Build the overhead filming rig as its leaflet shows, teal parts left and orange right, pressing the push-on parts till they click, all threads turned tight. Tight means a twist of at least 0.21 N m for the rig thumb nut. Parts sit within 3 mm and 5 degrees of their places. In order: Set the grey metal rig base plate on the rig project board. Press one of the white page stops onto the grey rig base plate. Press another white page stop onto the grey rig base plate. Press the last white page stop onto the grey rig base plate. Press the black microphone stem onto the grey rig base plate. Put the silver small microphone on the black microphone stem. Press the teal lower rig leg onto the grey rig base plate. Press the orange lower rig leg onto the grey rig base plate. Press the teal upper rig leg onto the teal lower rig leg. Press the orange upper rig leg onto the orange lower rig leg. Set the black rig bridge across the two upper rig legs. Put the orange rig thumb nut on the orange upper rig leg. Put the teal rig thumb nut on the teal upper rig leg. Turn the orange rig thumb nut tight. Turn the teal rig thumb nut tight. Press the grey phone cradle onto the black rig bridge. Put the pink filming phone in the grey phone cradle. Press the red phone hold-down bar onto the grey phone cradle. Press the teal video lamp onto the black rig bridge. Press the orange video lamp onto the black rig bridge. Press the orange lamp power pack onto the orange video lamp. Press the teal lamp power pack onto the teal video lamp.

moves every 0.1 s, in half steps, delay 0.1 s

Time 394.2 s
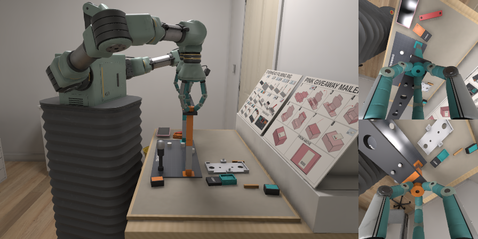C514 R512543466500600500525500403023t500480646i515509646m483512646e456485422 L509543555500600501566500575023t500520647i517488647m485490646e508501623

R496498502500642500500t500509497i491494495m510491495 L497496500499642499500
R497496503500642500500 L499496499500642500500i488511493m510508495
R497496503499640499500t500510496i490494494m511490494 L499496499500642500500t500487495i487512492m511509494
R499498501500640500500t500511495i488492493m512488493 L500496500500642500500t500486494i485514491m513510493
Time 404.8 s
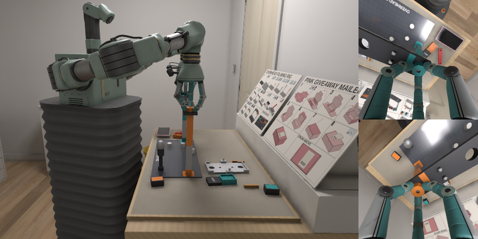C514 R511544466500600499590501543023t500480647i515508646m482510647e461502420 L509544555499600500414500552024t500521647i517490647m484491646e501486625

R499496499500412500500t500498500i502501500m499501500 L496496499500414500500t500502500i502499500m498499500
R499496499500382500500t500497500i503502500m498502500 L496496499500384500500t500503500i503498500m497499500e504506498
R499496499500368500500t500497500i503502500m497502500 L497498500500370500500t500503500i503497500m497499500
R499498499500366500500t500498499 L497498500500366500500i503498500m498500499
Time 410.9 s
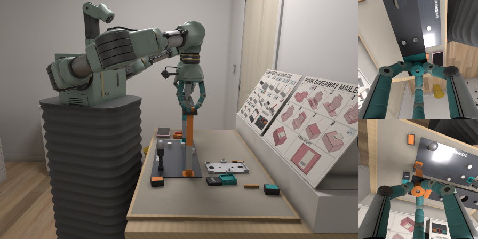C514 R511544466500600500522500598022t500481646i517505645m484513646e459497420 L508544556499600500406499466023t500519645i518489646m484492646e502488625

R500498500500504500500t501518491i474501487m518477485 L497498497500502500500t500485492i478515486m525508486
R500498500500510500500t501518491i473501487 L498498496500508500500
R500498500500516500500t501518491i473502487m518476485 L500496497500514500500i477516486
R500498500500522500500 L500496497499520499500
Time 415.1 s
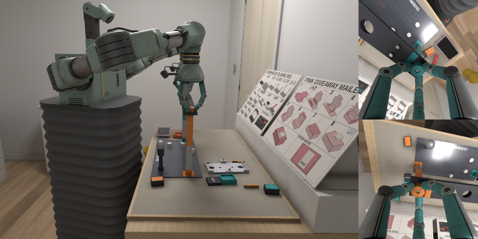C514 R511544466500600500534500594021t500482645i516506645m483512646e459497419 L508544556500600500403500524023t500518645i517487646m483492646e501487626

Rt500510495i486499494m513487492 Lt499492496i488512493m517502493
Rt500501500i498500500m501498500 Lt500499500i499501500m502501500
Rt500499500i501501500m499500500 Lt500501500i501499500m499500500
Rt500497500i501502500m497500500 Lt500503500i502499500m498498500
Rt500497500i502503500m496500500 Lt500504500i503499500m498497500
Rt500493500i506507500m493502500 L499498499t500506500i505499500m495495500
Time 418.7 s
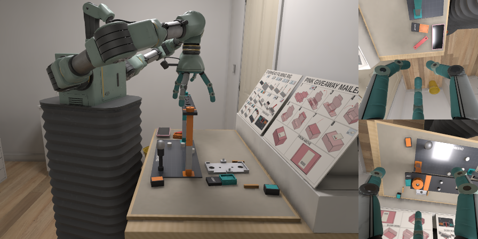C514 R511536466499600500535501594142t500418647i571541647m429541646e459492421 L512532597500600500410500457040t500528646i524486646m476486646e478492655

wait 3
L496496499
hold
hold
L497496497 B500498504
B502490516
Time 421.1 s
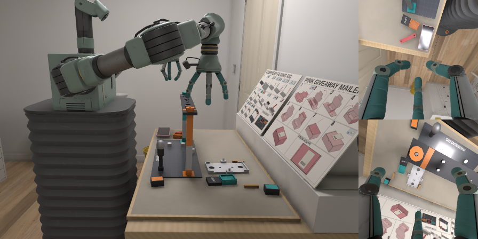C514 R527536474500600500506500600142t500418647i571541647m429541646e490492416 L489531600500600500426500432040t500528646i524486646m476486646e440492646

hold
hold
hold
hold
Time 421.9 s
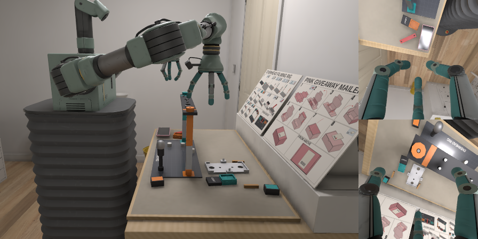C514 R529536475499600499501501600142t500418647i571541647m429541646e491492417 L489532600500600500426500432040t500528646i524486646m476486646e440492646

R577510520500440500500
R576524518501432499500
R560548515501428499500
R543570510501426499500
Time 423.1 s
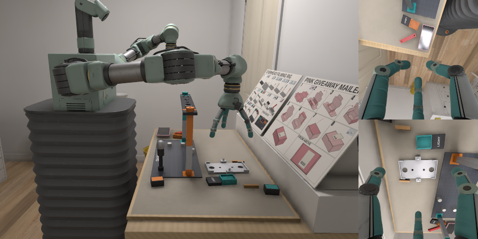C514 R550572480499600499408499539142t500418647i571541647m429541646e500507431 L489532600500600500426500432040t500528646i524486646m476486646e440492646

R510600501501436499500
R508590500501448499500
R504570501501464499500
R501550499500478500500
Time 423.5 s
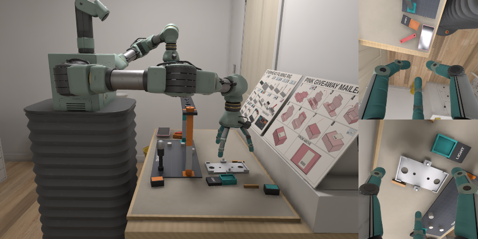C514 R552588481500600500400500505142t500418647i571541647m429541646e501517432 L489532600500600500426500432040t500528646i524486646m476486646e440492646

R499526499
hold
hold
hold
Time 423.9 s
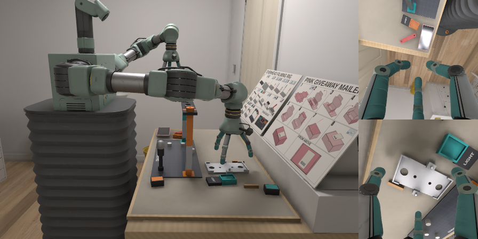C514 R552593481499600500400499498142t500418647i571541647m429541646e501521434 L489532600500600500426500432040t500528646i524486646m476486646e440492646

R497498497
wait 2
R494502495501496499500
R494510492501492499500
R493524490501488499500
R493536490501490499500
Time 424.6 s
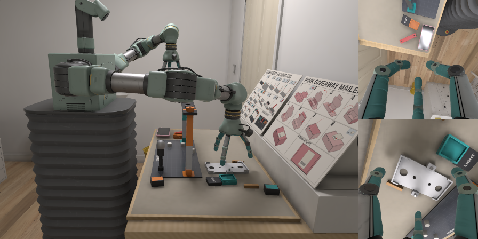C514 R552594480500600500400500496142t500418647i571541647m429541646e501521433 L489532600500600500426500432040t500528646i524486646m476486646e440492646

R493546493
R496550496500496500500
R497544497
R499532499
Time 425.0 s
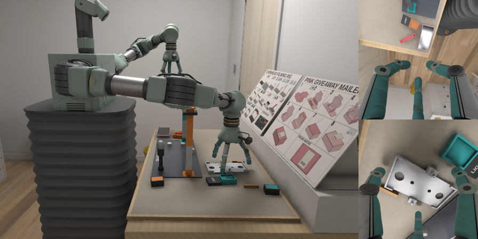C514 R551602480500600500400500492142t500418647i571541647m429541646e501526432 L489532600500600500426500432040t500528646i524486646m476486646e440492646

R496518499
hold
R497500497
hold
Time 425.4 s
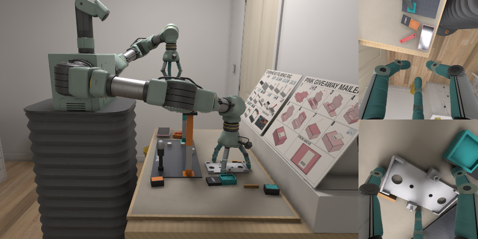C514 R551605480500600500400500491142t500418647i571541647m429541646e501529433 L489532600500600500426500432040t500528646i524486646m476486646e440492646

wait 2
Rt500505500i495497500m505497500
hold
Rt500504500
Rt500502500i497498500m504498500
Rt500498500i496498500m504497500
Ri496498500m504497500
Ri496498500m504498500
Ri497498500m504498500
Ri497498500m504498500
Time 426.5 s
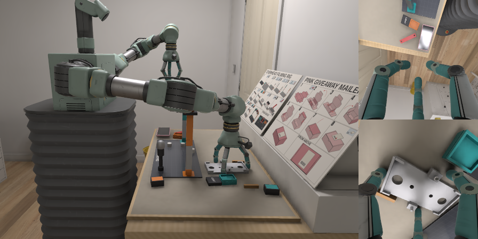C514 R551605480500600500400500491130t500420647i561535647m440535647e501529433 L489532600500600500426500432040t500528646i524486646m476486646e440492646

Ri497498500m504498500
Ri497498500m504498500
Ri496498500m504498500
Ri496498500m504497500
Ri496498500m504497500
Ri496498500m504497500
Ri496498500m504498500
Ri496498500m504498500
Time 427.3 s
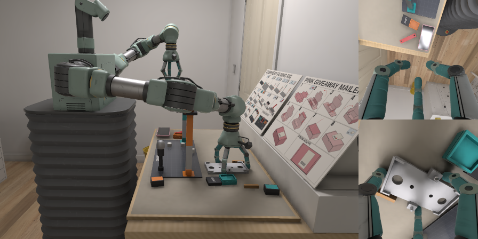C514 R551605480500600500400500491117t500421647i553531647m449529647e501529433 L489532600500600500426500432040t500528646i524486646m476486646e440492646

Ri496497500m504498500
Ri496497500m504498500
Ri496497500m501500500
Ri496498500
Rt500503500i499500500m501499500
Rt500514501i492495500m509495500
Rt500520502i484491499m518490499
Rt500522502i477487497m523487497
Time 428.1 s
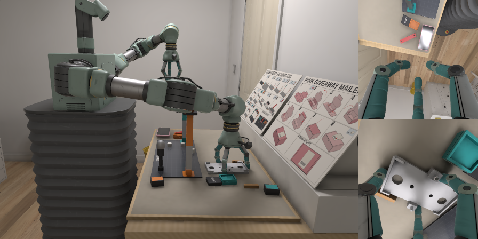C514 R551605480500600500400500491109t500423647i548528647m452527647e501529433 L489532600500600500426500432040t500528646i524486646m476486646e440492646

Ri477486496m523486496
Rt500518502m522485496
hold
Ri478486497
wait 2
R497490497
R497478497500502500500
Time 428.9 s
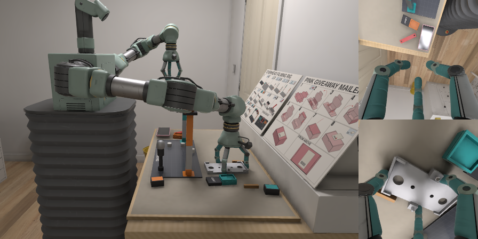C514 R551605480500600500400500491105t500426646i547528647m454528647e501529433 L489532600500600500426500432040t500528646i524486646m476486646e440492646

R497452497500508500500
R499426499501514499500m523487497
R497396500501528499500
R497374500500540500500
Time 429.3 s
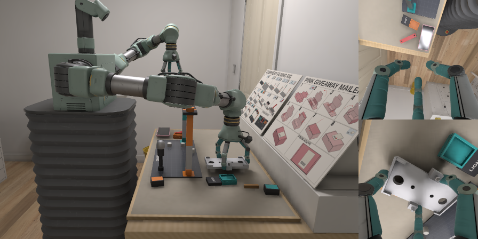C514 R551598480500600500400500496105t500427646i547528647m454528647e501525432 L489532600500600500426500432040t500528646i524486646m476486646e440492646

R496360499500552500500
R497352497500558500500
R497348497501560501500i478487497m523486496
R497346497501562501500
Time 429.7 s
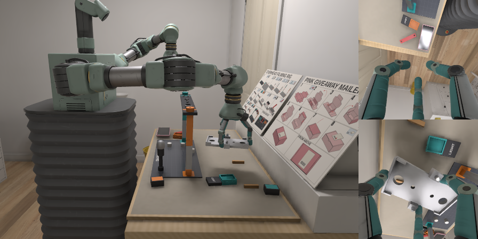C514 R551576480501600500403501525105t500427646i547528647m454528647e500513430 L489532600500600500426500432040t500528646i524486646m476486646e439492646

R496346499501562501500
R496348499500562500500
R487358505499562501500
R475372512499562501500
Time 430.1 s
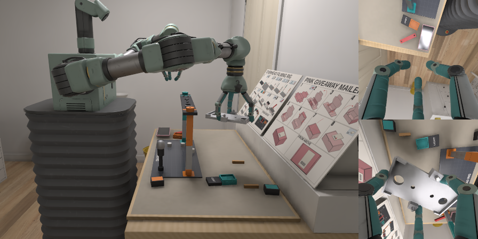C514 R551551480500600501418500557105t500427646i547528647m454528647e498498432 L489532600500600500426500432040t500528646i524486646m476486646e439492646

R450404530500560500500i477488497m523487497e489454515
R425434545500560500500
R402466559500560500500
R391482565500558500500
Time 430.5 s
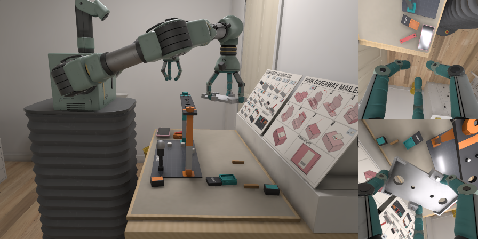C514 R543536485500600500442500582105t500427646i546529647m454528647e496489434 L489532600500600500426500432040t500528646i524486646m476486646e440492646

R388494568500556500500
R391496568501554501500
R394498568501552501500
R399500562501550501500
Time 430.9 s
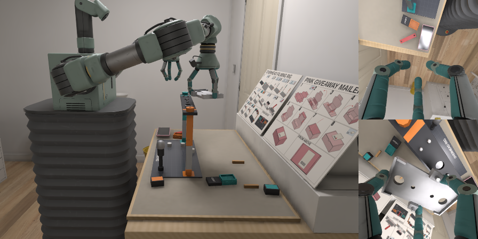C514 R526535497501600500471500596105t500427646i546529647m454529647e496489434 L489532600500600500426500432040t500528646i524486646m476486646e440492646

R412506555501542501500
R428512543501534501500
R450516527501524501500m523488496
R471518514
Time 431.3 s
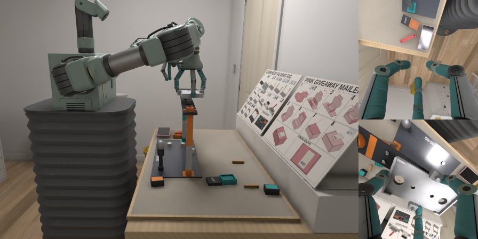C514 R512536506500600500494500600105t500427646i546529647m454529647e498491438 L489532600500600500426500432040t500528646i524486646m476486646e440492646

hold
hold
hold
R497498497500500500500
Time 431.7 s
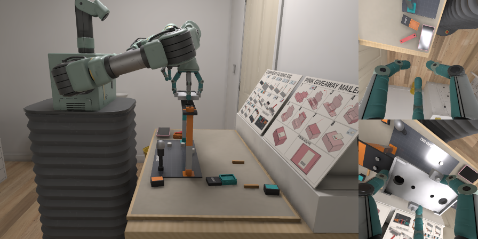C514 R510539508500600500497500600105t500427646i546529647m454529647e499494439 L489532600500600500426500432040t500528646i524486646m476486646e440492646

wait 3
Rt500518503i477489497m524488496
hold
hold
R498500496i478489497m523489496
R498504496
R497508497
R497508497
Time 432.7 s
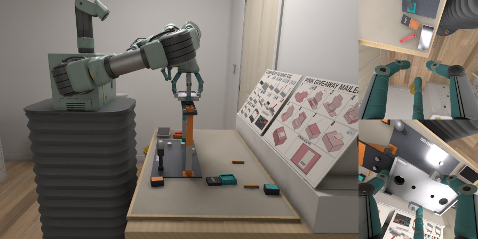C514 R510539507500600500497500600105t500428647i547530647m454530647e499494439 L489532600500600500426500432040t500528646i524486646m476486646e440492646

R497510497
R497510497
R497512497
R497510497
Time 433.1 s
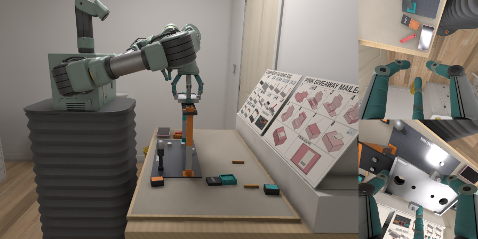C514 R510541507500600500498500600105t500428647i547530647m454530647e499496439 L489532600500600500426500432040t500528646i524486646m476486646e440492646

R497508497
hold
hold
hold
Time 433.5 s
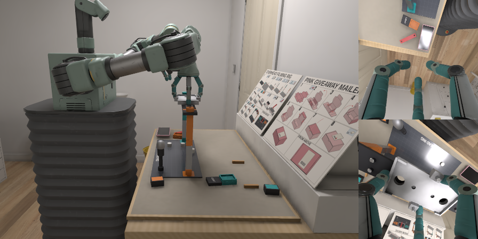C514 R510543507500600500498500600105t500428647i547530647m454530647e499497439 L489532600500600500426500432040t500528646i524486646m476486646e440492646

hold
R497502497t500528501i462480490m537480489
R497508497t500542498i449472479m551471478
R497514497t500543498i448471478
R499518499m551471478
R499524499t500542498i448471478
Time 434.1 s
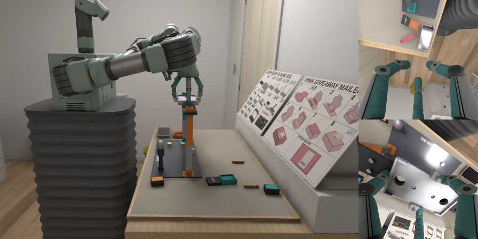C514 R510544507500600501498499600103t500430647i546530646m455530646e499497438 L489532600500600500426500432040t500528646i524486646m476486646e440492646

R499530499i449472479m550471479
R499534499t500544497i452468480m548468479
R499538499
R499540499
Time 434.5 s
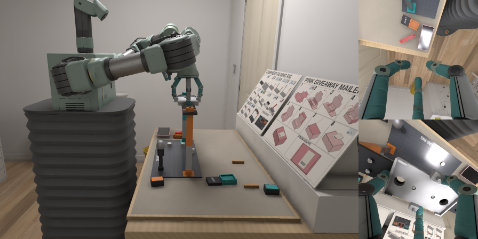C514 R510544507501600501497499600103t500430647i546530646m454530646e500498438 L489531600500600500426500432040t500528646i524486646m476486646e440492646

R498538496
R498530496
R500520494
R498510496
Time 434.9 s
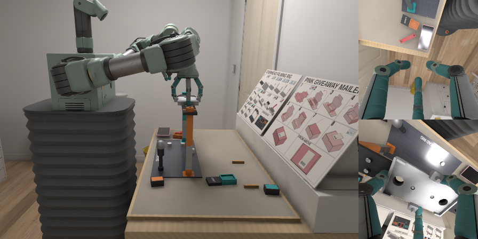C514 R510544508501600501497499600103t500428646i546528645m454528646e500498439 L489532600500600500426500432040t500528646i524486646m476486646e440492646

R498502496
R497500494
hold
R496502496
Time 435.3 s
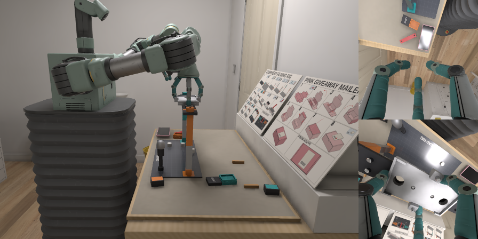C514 R510544508500600501497499600103t500428646i546528646m455528646e500498438 L489532600500600500426500432040t500528646i524486646m476486646e440492646

hold
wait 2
Lt500515501i509495501
Lt500518503
Lt500518502i509495501
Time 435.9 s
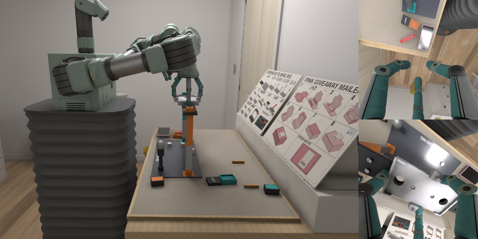C514 R510544508500600501498499600103t500428646i546528646m455528646e500498438 L489532600500600500426500432043t500530647i525485646m476486646e440492646

Lt500518500i509495500
Lt500516500i508495500
Lt500513500i507496500
Lt500508500
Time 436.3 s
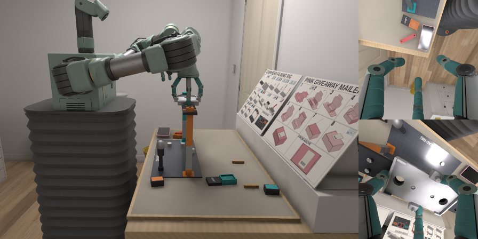C514 R510544508500600501497499600103t500428646i546528646m455528646e500498438 L489532600500600500426500432068t500555648i536479647m476486646e440492646

Lt500507500
Lt500506500
Lt500506500
Lt500506500
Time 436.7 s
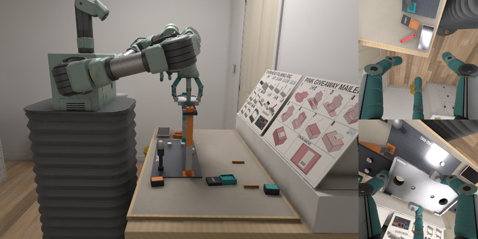C514 R510544508500600501497499600103t500428646i546528646m455528646e500498438 L489532600500600500426500432077t500565649i540477647m476486646e440492646

Lt500506500
Lt500506499
Lt500506499
Rt500523502i474484495m526483495 L497506497500504500500t500506499
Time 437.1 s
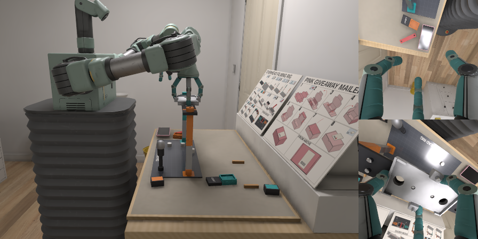C514 R510544508500600501497499600103t500428646i546528646m455528646e500498438 L489532600500600500426500432082t500572649i540477647m476486646e440492646

R498500496t500501500i500500501m500500501 L497520494500510500500t500505499
Rt500499500i501501500m499501500 L497548492500520500500t500505499
R498498496t500497500i502501500m498501500 L495580487501534499500t500505499
R497498497t500497500i502500500m498500500 L494610486501546499500t500505499
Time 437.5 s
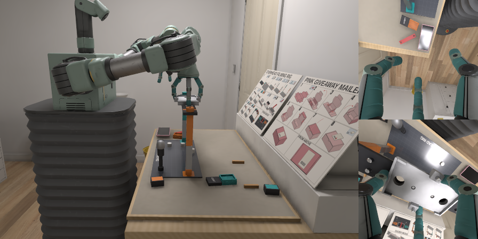C514 R510544507500600501497499600108t500427646i547530646m453530646e500498438 L489535600500600500423500436087t500579647i540477647m476486646e440494647

Rt500496500i510504500m490504500 L492630485500554497500t500504499
R497492497t500492500i519508500m480508500 L492640482499558499500
R497482497t500492501i524511499m475511499 L491644481499560499500
R495464493t500497501i514506500m486506500 L491644481499562499500
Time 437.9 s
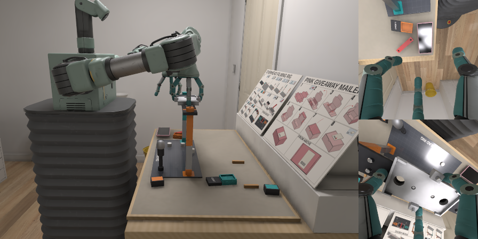C514 R510544507500600500498500600125t500421646i557534647m444534647e499498438 L489555598501600500408501460090t500585646i540477647m476486646e440502649

R495448487t500502501i504502500m496502500 L489644482500562497500
R492440465 L489638482500558497500
R485446437t500502500 L491626483500550497500e525536493
R478458403 L492604488500538500500
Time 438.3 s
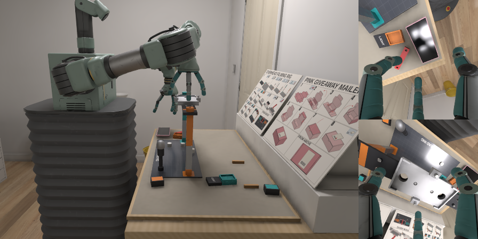C514 R510537506500600500498500600142t500419647i570541646m430541646e498493437 L488579595501600500400501493091t500585646i540477647m476486646e443511649

R471474375 L495574490500524500500
R469482357 L497542494
R464486350
R464490350 L496506499
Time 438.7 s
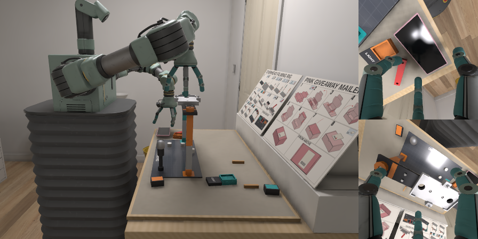C514 R506532488500600501498499600142t500420647i570540647m430540647e491490421 L487594594501600499401501511091t500585646i540477647m476486646e446515648

R464490350
R464490350
R466490349
R466490349
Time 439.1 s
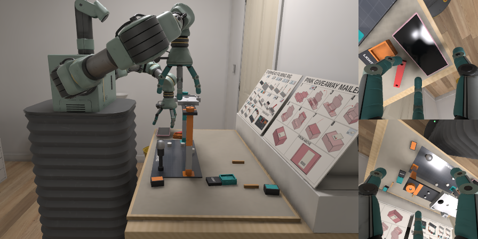C514 R501530463500600501497499600142t500420647i570540647m430540647e478491399 L487595594501600499401501511091t500585646i540477647m476486646e446515648

R466490349
R466490354497500500500
R466492360
R471492381
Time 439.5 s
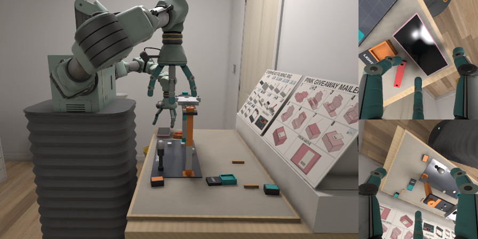C514 R495529439500600501497499600142t500420647i570540647m430540647e460493382 L487595594501600499401501511091t500585646i540477647m476486646e446515648

R477494410
R485496443 L500498500
R492496471
hold
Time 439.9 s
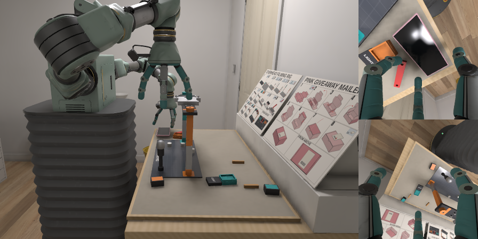C514 R491528422500600500497500600142t500420647i570540647m430540647e447496374 L487595593501600499401501511091t500585646i540477647m476486646e446515648

hold
hold
hold
hold
hold
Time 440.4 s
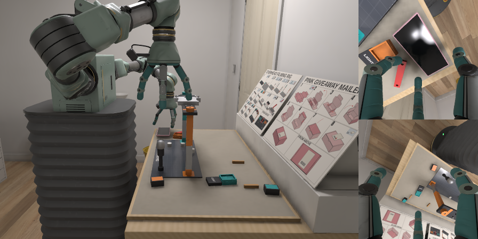C514 R491528420500600500498500600142t500420647i570540647m430540647e446496374 L487595593501600499401501511091t500585646i540477647m476486646e446515648

R497498503 L499498501
hold
hold
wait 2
L497502500t500501500
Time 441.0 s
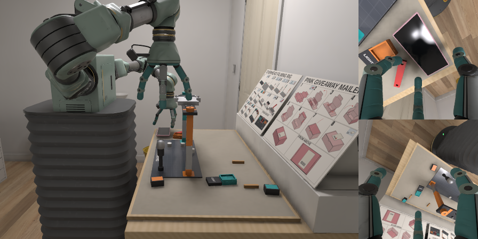C514 R491528421500600500497500600142t500420647i570540647m430540647e446496374 L487595594501600499401501511091t500585646i540477647m476486646e446515648

L497510500
L499520499
L500528500
L500534500
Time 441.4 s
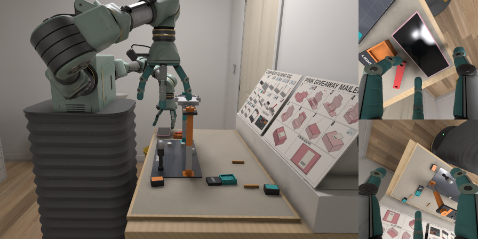C514 R491528421500600500497500600142t500420647i570540647m430540647e446496374 L487597594501600499401501511091t500586646i540477647m476486646e446516648

L500536500
L497530500
L497522500
hold
